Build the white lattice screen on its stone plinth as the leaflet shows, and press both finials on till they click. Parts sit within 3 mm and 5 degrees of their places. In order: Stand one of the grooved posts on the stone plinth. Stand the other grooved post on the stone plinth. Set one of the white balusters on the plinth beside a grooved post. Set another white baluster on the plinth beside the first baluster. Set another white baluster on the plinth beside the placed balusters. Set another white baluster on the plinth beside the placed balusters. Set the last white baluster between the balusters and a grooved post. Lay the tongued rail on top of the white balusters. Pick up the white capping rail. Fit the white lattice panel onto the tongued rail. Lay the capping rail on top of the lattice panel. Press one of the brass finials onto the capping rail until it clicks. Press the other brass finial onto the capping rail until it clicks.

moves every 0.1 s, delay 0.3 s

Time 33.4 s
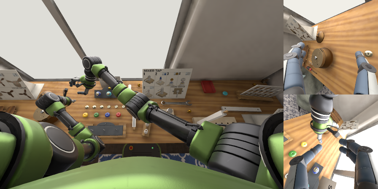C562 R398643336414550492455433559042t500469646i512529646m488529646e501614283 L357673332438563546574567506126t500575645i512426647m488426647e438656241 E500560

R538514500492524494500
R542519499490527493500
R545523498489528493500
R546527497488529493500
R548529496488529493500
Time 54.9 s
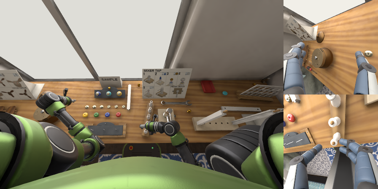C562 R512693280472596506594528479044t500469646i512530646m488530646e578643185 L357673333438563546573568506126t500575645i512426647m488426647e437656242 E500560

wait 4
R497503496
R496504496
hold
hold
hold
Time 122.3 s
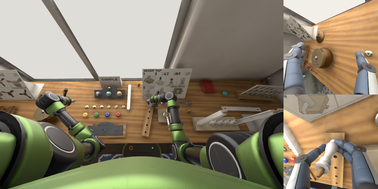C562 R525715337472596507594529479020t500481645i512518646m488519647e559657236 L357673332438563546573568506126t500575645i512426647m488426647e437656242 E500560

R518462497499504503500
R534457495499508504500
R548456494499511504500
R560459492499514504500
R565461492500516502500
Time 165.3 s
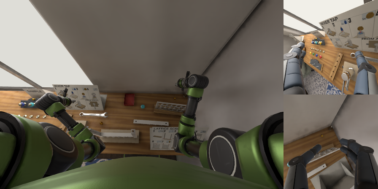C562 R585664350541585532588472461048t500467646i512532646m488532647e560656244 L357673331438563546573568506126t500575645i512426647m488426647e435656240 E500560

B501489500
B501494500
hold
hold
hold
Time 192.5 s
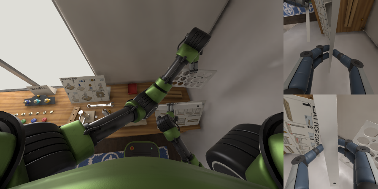C560 R562673320534543584468422553032t500475645i512523646m488524646e585651208 L582615356536593489513506599002t500511644i512492646m488492646e514615297 E500560

B502504498
B498510494
B493518489
B487525485
B482533481
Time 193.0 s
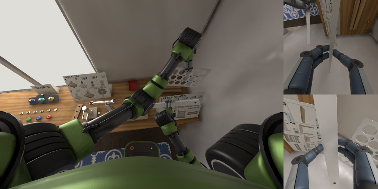C560 R558675326534544583468422554032t500475645i512523646m488524646e577654215 L578620363535593487513510599002t500511644i512492646m488492646e507615301 E500560

B478540478
B475547475
B473552473
B472556470
B471559468
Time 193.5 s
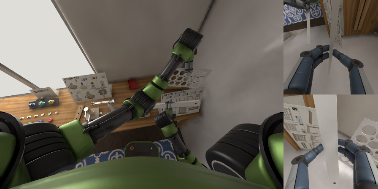C560 R556675324533544583469422554032t500475645i512523646m488524646e573653215 L576620361534593487513509599002t500511644i512492646m488492646e501616301 E500560

B469561467
B468563466
B467565465
B467565465
B467565465
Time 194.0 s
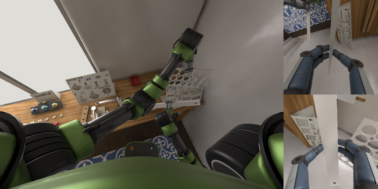C560 R557675324534544583469422554032t500475645i512523646m488524646e574653213 L577620361534593486513510599002t500511644i512492646m488492646e504615299 E500560

B468563466
B469561467
B471557469
B472553471
B475549474
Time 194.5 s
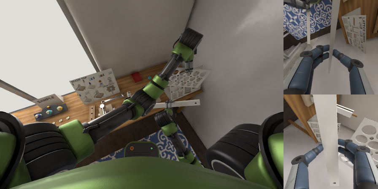C560 R557675325534544583469422554032t500475645i512523646m488524646e575653214 L577620362534593487513509599002t500511644i512492646m488492646e505615301 E500560

B477544477
B480538480
B483531483
B487525486
B491518490
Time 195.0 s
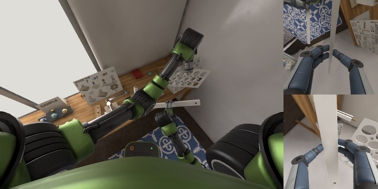C560 R558675325534544583469422554032t500475645i512523646m488524646e575653214 L578620362534593487513509599002t500511644i512492646m488492646e505615301 E500560

B495510494
hold
hold
hold
hold
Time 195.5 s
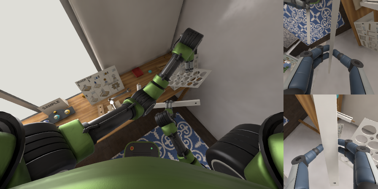C560 R558675325534544583469422554032t500475645i512523646m488524646e576653214 L578620362534593487513509599002t500511644i512492646m488492646e506615301 E500560

hold
hold
hold
hold
hold
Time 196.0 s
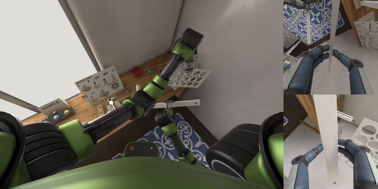C560 R557675324534544583469422554032t500475645i512523646m488524646e574653213 L577620361534593487513510599002t500511644i512492646m488492646e504615300 E500560

hold
hold
hold
R498500498
hold
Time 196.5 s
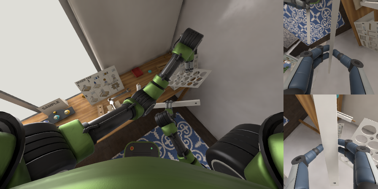C560 R557675324534544583469422554032t500475645i512523646m488524646e575653213 L577620361534593487513510599002t500511644i512492646m488492646e504615300 E500560

hold
R497500499501498498500 L495500501500498499500
R495499499501495496500 L490501504499495497500t500485493m500516492
R490498499502491493500 L480502510498490494500
R486497500503486490500 L471502515497485491500
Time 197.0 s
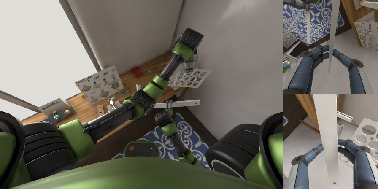C560 R557675324534544583469422554032t500475645i512523646m488524646e575653213 L577620361534593487513510599002t500511644i512492646m488492646e504615300 E500560

R482496500505482486500 L459503521497480490500
R479495500506479484500 L450505525497476490500
R478495500507478482500 L443507528498473494500
R477494500507477481500 L439508530499472499500
R477494500508477480500 L440508528500474505500
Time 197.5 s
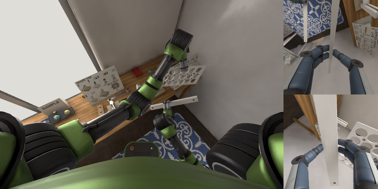C560 R552673325524537590450425544032t500475645i512523646m488524646e580652212 L567621368546588491495512599002t500511644i512492646m488492646e495623301 E500560

R477493499508478479500 L445508525500477510500
R478493499509480480500 L454507519500482512500
R479494499509482482500 L465505513500486511500
R482495499507485485500 L477503508500491508500
R486496498506488488500
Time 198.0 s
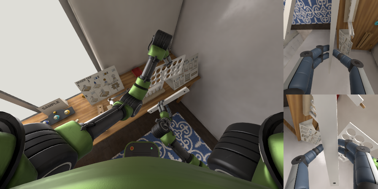C560 R544671326503525597423439518032t500475645i512523646m488524646e588649212 L545624380546589507461513591002t500511644i512492646m488492646e488627303 E500560

R490497498504492492500
hold
hold
hold
hold
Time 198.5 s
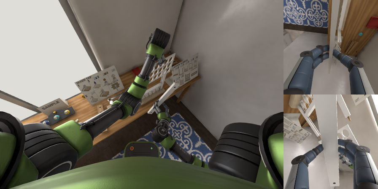C560 R537668326486516598410457495032t500475645i512523646m488524646e592648212 L536625384535593512448508585002t500511644i512492646m488492646e487626304 E500560

L498500499
hold
R500500499 L498501499
R501499500
R501499501
R500500500
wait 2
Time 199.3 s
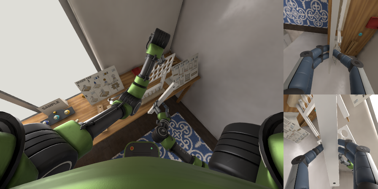C560 R536668326485516598410458493032t500475645i512523646m488524646e592648212 L535625384535593512448508585002t500511644i512492646m488492646e487626304 E500560

R502497504497502500500t500526489
R506494511493505500500
R512488521487507502500
R518483529481507503500
R525476537476504505500
